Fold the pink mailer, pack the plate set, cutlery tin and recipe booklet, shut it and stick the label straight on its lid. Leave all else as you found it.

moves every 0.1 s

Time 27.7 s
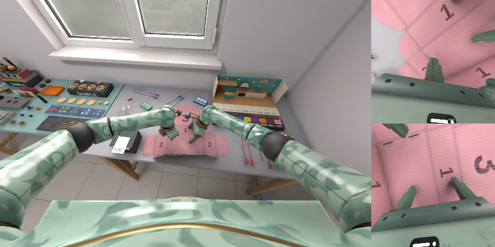C554 R507662345457590500499499600090e573589291 L477654336496599511567511426000e420581294 E500554

L482505512499482499500
L483505511499483499500
L483505512498482499500
L483505512498482499500
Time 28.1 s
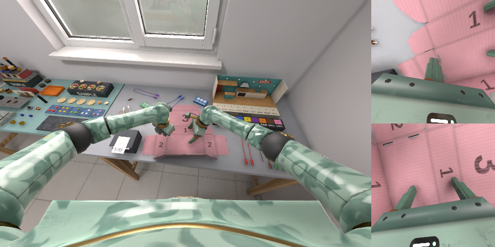C554 R507662345457590500499499600090e573589291 L470657340495600507584509446000e419581294 E500554

L483505512499482499500
L483504511499483500500
L483504511498483500500
L483505512498482499500
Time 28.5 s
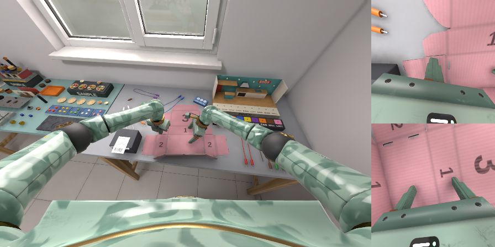C554 R507662345457590500499499600090e573589291 L463658345494600504595507469000e418581294 E500554

L483505512499482499500
L484505511499483499500
L484505511499483499500
L485504511499483499500
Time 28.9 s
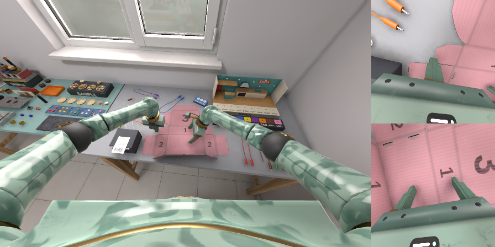C554 R507662344457590500499499600090e573589291 L456660349494600501600506494000e419581294 E500554

L490503507499489500500
hold
hold
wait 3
L499501501
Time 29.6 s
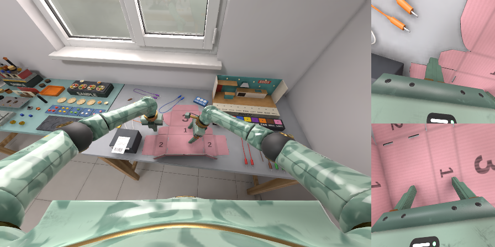C554 R507662345457590500499499600090e573589291 L454661350494600500600506501000e419580294 E500554

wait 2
L500501501
hold
L500502502
L500509503
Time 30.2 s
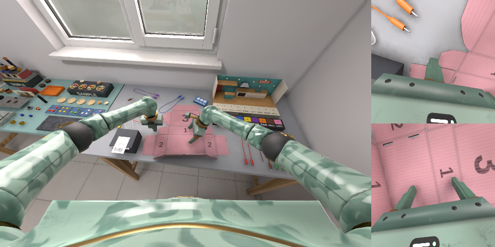C554 R507662345457590500499499600090e573589291 L454661350494600500600506500000e419581294 E500554

L500515504
L505512503
L511504502500501498500
L511496501500501492500
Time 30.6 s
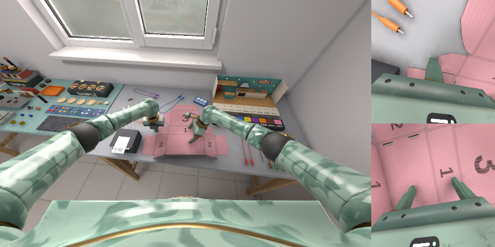C554 R507662345457590500499499600090e573589291 L455665351495600500600505500000e424582295 E500554

L507490501500500486500
L508486500500500482500
L510485501500500481500
L513486501500500481500
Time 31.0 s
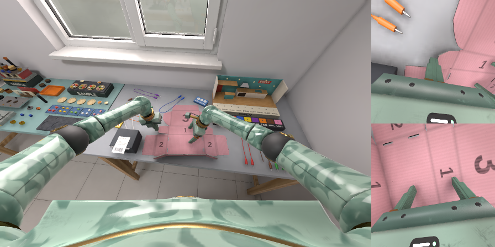C554 R508662345457590500499499600090e573589291 L457660351516599500599484500000e416582292 E500554

L515487501500500481500
L520489501500500481500
L525491501500500483500e498503496
L528494500
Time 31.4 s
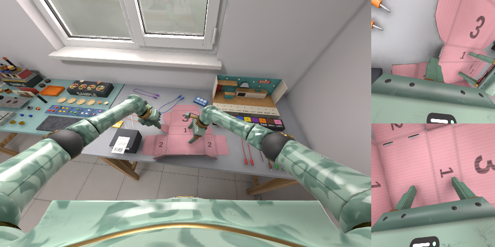C554 R507662344457590500499499600090e573589291 L464655351541591500591459500000e412583289 E500554

L531497501500500501500
L531504500500500510500
L527509500500500515500
L520514500500500515500
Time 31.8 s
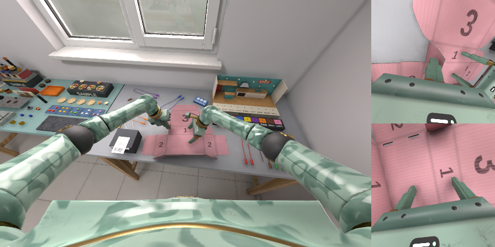C554 R507662345457590500499499600090e573589291 L476656351531595500595469500000e421583294 E500554

L514517501499500514500
L509518501500500511500
L506517501500500508500
L503511500500500504500
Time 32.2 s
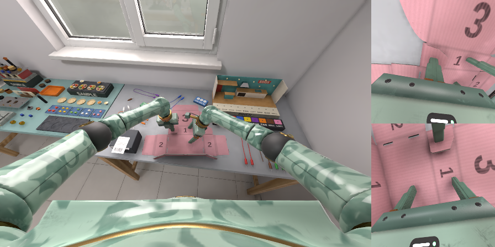C554 R507662344457590500499499600090e573589291 L480662351516599500599484500000e433583296 E500554

R500508496 L501502501
R498497492 L500486502500500500500
R494486484499499500495 L498469504500500501522
R484484474500500502500 L491460505500500506500
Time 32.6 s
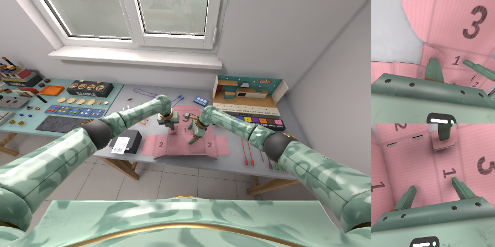C554 R506659341457590500499500600085e576589289 L481657351513599500599487500000e432580296 E500554

R477492466500500503495 L484465506500500510524
R475503466500500504500 L481483507500500509500
R479510473500500503495 L483502507500500506495
R487515483 L490518504
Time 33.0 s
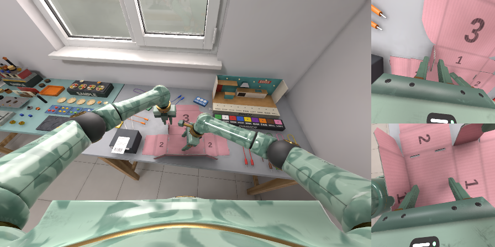C554 R497659328454589500499499600075e578593285 L474649354501600500600499500020e430576299 E500554

R494515493499500500495 L496525501500500501495
R499509498 L500519499500500501495
hold
R500508498
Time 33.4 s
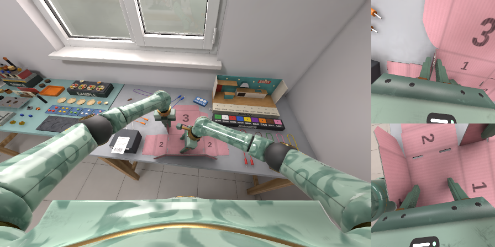C554 R495662327453588500499499600070e576594285 L473657355500600500600500500014e434578299 E500554

L499500500500500500496
hold
L500500501500500500497
L500500501
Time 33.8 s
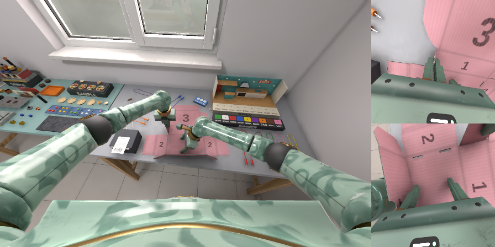C554 R495662327453588500499499600070e576594285 L473657355500600500600500500004e434578299 E500554

L499500501500500500497
hold
hold
hold
L498500500
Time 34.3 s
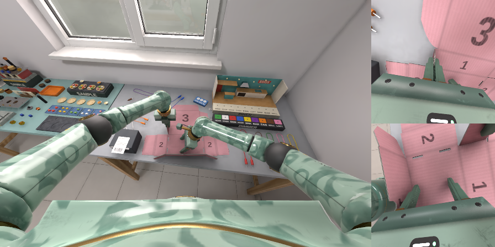C554 R495662327453588500499499600070e576594285 L473657355500600500600500500002e434578299 E500554

L498496496504500500505
L498493491508500501500
L498491486509500500500e469499494
L499491484508500500500e472499494
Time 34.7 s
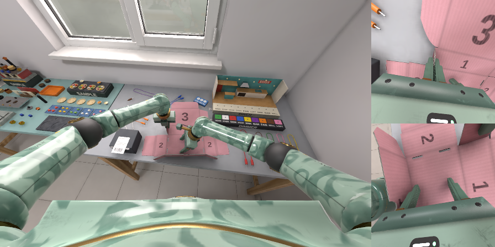C554 R495662327453588500499500600070e576594284 L473655352500599511600500500003e425579297 E500554

L500492483508500500500e476501492
L501494482508501500500
R502508501500501499500 L501497482507501500500
L501499481507501500500
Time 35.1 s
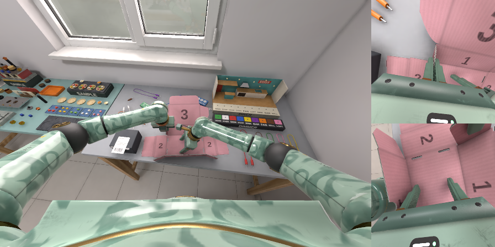C554 R495662327453588500498500600069e576594284 L472653346500597525600500501003e416580293 E500554

L501502481507502500500
L501505480507502500500
L501509480505501500500
L501512481503501501500
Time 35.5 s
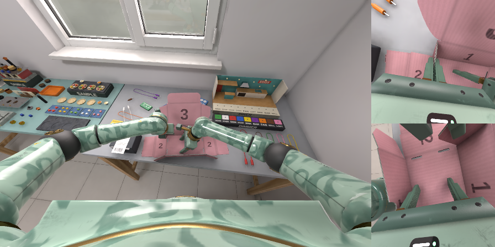C554 R495662327452588500498499600069e576594285 L472653340500593536600500501003e411583288 E500554

L501515482
L501519484
L500522490
L500524497
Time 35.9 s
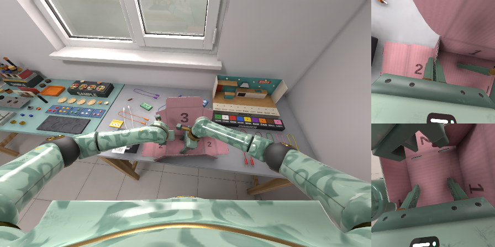C554 R495662327452588500498499600069e576595285 L473657335499592539600501500003e410586286 E500554

L500525501
L500525503
L500519503
hold
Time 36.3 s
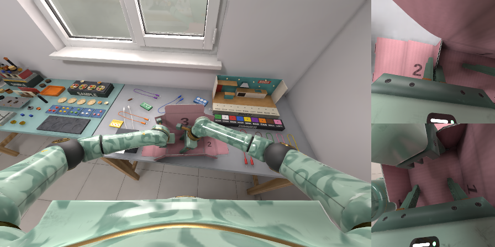C554 R495662328452588500499499600069e576595285 L473663334499592538600501500003e412589285 E500554

hold
L500510503502500499492
L500510503505500500500
L500510503507500500500e501505496
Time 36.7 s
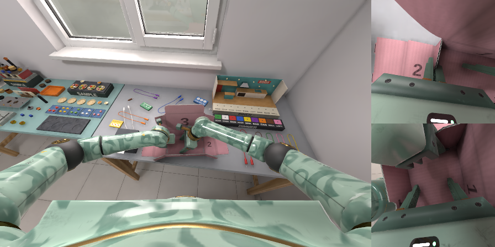C554 R495662327452588500499499600069e576595285 L473663334499591541600501500002e412589284 E500554

L500510503508500500500e501505495
L500510503507500500500e501506495
hold
hold
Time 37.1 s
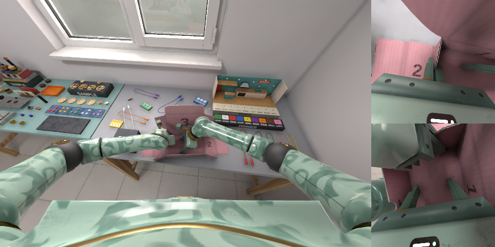C554 R495662327452588500499499600069e576594285 L473663334499589546600501500002e411589284 E500554

hold
R514497498503503499476
R526487495506505499470
R528484496503509501500
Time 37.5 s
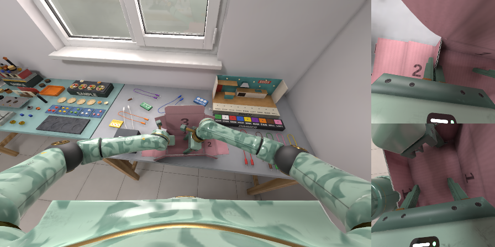C554 R502658325453588507504494600070e583594283 L473663334499589546600501500002e411589283 E500554

R523490499498513501466
R520495502494515501500 L499511502501500500500
R519497503493516501491
R520498503492516501500
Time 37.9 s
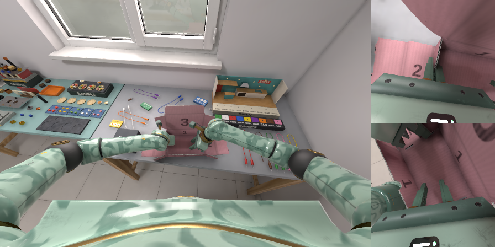C554 R510656326453588511526502597031e592593279 L473663334499589546600501500002e411589283 E500554

R520499503492516501496
R519498503492516501500
R519498503492516501495
R519498502492516501500
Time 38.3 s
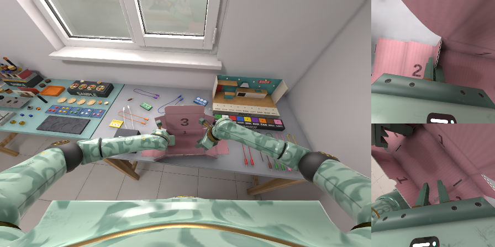C554 R517655326454588511545512589022e598592276 L473663334499589546600501500002e411589283 E500554

R519498503493517501496
R519499503493517501500
R518499503492516501495
R519498503492516501500
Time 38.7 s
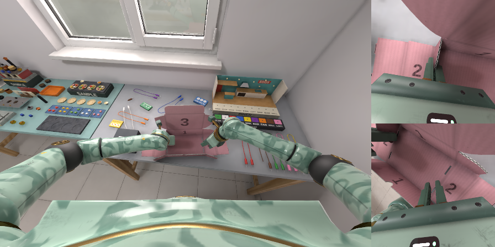C554 R526653327456589513567523571013e603591274 L473663334499589546600501500002e411589283 E500554

R519498503492516501497
R519499502492516501500
R519498503493516501500
R519498503493516501500
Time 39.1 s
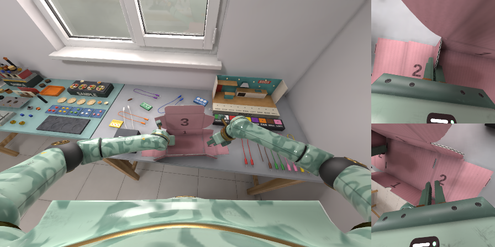C554 R534653327457589514579530553010e608588271 L473663334499589546600501500002e411589283 E500554

R520498503492516501490
R519498502492516501500
R518498503493515501500
R511500502495509501500
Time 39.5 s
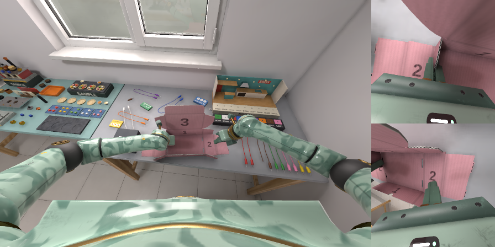C554 R542651328459590514588536530000e612586269 L473663334499589546600501500002e411589283 E500554

R504501502498504500500
R500501501
hold
R501501505
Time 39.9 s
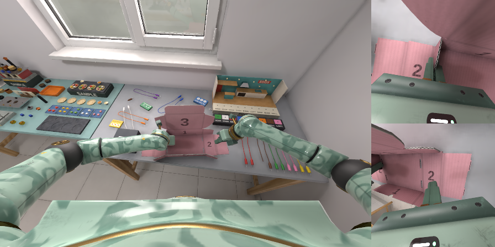C554 R543651328459590514589536527000e612586269 L473663334499589546600501500002e411589283 E500554

R505506523500500499500
R510510542500500498500
R508510550500500500500
R503509548500500503500
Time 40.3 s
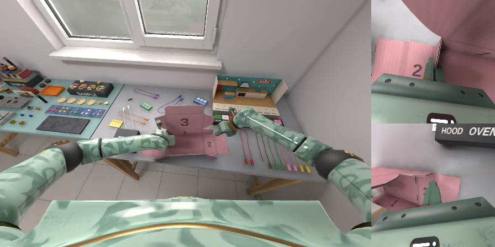C554 R546655341460591514590536527000e606587276 L473663334499589546600501500002e411589283 E500554

R495507537500500508500
R488506524501499513500
R484506511501499517500
R483506499501500517500
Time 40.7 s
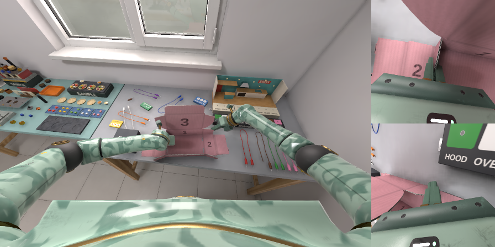C554 R542657352445582513582550528000e596589281 L473663334499589546600501500002e411589283 E500554

R488504486503503513500
R495503475505506506500
R494503470506508497500
R489502472506508490500
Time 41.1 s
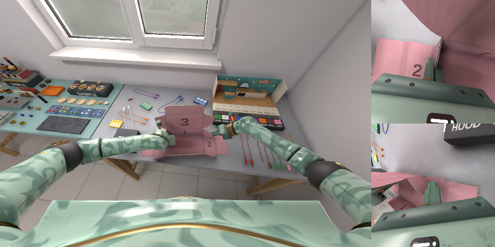C554 R538658342441577524580554525000e602594270 L473663334499589546600501500002e411589283 E500554

R482499477507508487500
R478497483507508486500 L499511502
R474496489506508486500
R472496496506509487500
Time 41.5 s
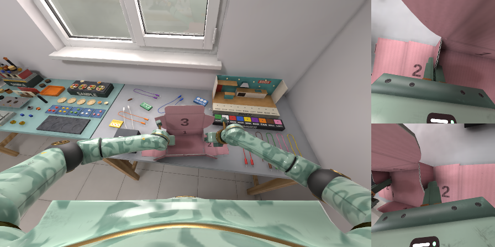C554 R530657335458583536591537520000e602597265 L473663334499589546600501500002e411589283 E500554

R470496505507509488500
R470495513507509489500
R473496522507508490500
R479498526506507492500
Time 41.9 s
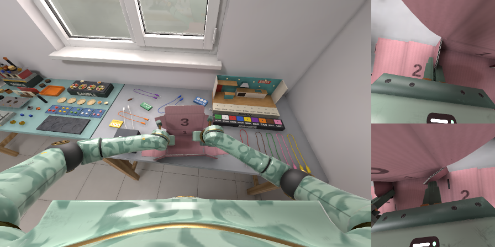C554 R518655339476584549597521511000e587604267 L473663334499589546600501500002e411589283 E500554

R488499519503504495500
R496498505
R505492486
R510484467
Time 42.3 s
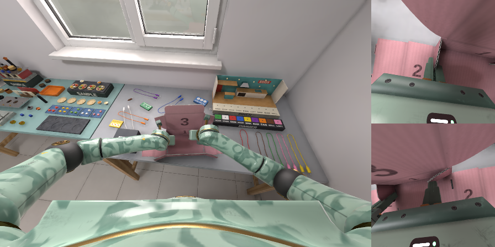C554 R516652339482583552598516508000e582605268 L473663334498588547600501501002e411590283 E500554

R514477458
R515476456498500500500
R515483459494499499500
R515491463489499499500e516497487
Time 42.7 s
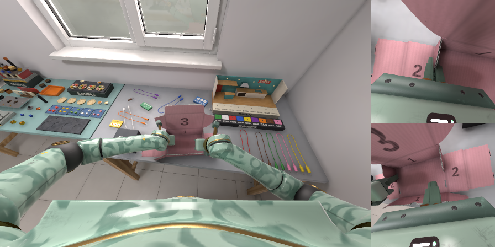C554 R522643321482586548598517508000e591606257 L473663334498588547600501501002e411590283 E500554

R515497466484498499500
R515501468481498499500
R514504469481498499500
R514506471482498499500
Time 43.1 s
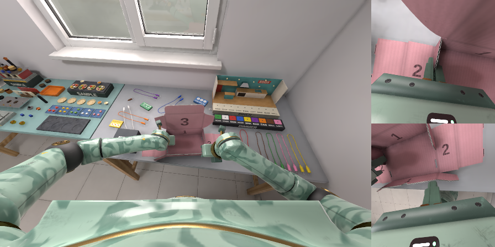C554 R528643307482595526598517506000e596605254 L473663334498588547600501501002e411590283 E500554

R511516478485499499500
R508527486489499499500
R509532496
R512529503498500500500
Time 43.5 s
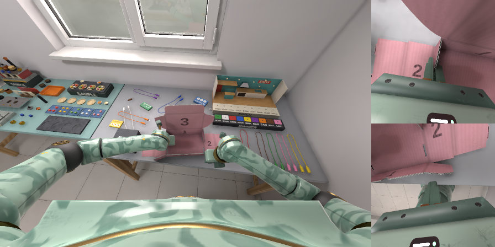C554 R532654302482597514598517505000e599604252 L473663334498588547600501501002e411590283 E500554

R509518504
R504507502
hold
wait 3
R499500502
